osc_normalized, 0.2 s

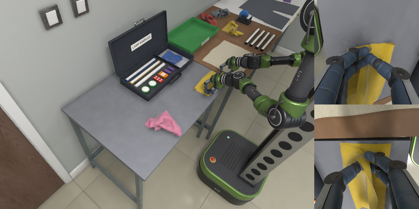R 402 -125 840, 38 0 -92, -92 0 -38, 0, tips 0 -6 147, 12 5 148, -12 5 147. L 399 81 839, 39 0 -92, 92 2 39, 0, tips 0 5 145, 12 -4 148, -12 -5 148. Base. Camera 115 1000 1761, 37 -52 -77, -77 -63 5

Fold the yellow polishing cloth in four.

[-0.054, -0.003, -0.039, 0.000, -0.036, 0.000, 1.00, 0.000, 0.000, 0.000, 0.000, 0.000, 0.000, 0.000, 0.000, 0.000, -0.054, -0.006, -0.032, -0.001, -0.036, -0.001, 1.00, 0.000, 0.000, 0.000, 0.000, 0.000, 0.000, 0.000, 0.000, 0.000, 0.000, 0.000, 0.000]
